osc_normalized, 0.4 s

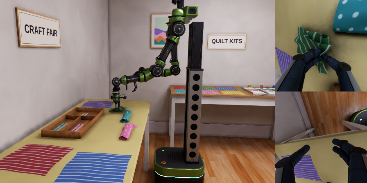R 511 -195 907, 26 0 -97, -95 20 -26, 60, tips 0 -39 145, 12 37 146, -12 38 147. L 565 316 836, 0 -47 -88, -1 88 -47, 0, tips 0 7 146, 12 -6 147, -12 -6 147. Base. Camera 250 2167 1326, 8 -98 -18, -100 -8 1

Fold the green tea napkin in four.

[0.000, 0.000, 0.000, 0.000, 0.000, 0.000, 0.04, 0.000, 0.000, 0.000, 0.000, 0.000, 0.000, 0.000, 0.000, 0.000, 0.003, 0.063, -0.019, -0.026, 0.005, -0.001, 1.00, 0.000, 0.000, 0.000, 0.000, 0.000, 0.000, 0.000, 0.000, 0.000, 0.000, 0.000, 0.000]
